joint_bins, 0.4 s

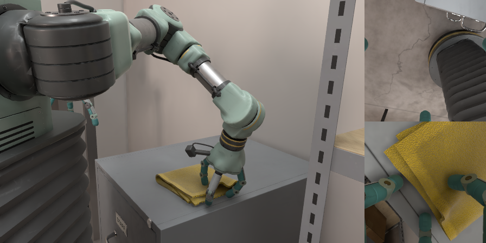R joints 100 -2 128 118 81 84 50, 391 -377 23, 21 24 -95, 96 -24 16, 62, tips 0 -39 147, 34 20 147, -33 19 147. L joints 98 24 -97 103 -115 102 -44, 475 76 160, 0 0 -100, 0 -100 0, 142, tips 0 82 147, 71 -41 147, -71 -41 147. Torso joints 260. Camera -316 -441 394, 94 20 -26, 21 -98 1

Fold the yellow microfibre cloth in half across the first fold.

129 119 127 129 131 119 139 65 128 141 125 113 120 123 144 119 124 129 128 128 128 129 129 128 255 128 128 128 128 128 128 128 128 128 126
